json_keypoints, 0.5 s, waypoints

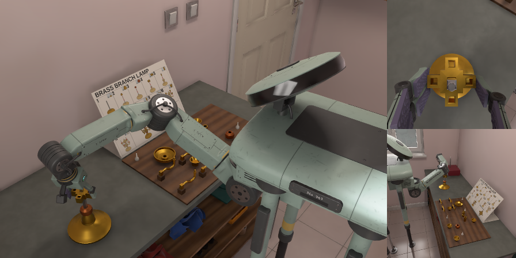R 656 317 995, 17 -34 -93, -89 -45 0, 68. Base. Camera -133 840 1903, 45 -67 -59, -82 -57 2
{"arm": {"points": [635.8, 357.6, 1105.8, 695.7, 336.9, 994.8, 617.2, 297.5, 994.6]}, "base": [0.0, 0.0, 0.000]}

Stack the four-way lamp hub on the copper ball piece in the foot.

{"arm": {"points": [630.3, 369.0, 1056.7, 693.4, 335.4, 951.8, 619.4, 298.2, 951.9]}, "base": [-0.2, 0.0, 0.000]}
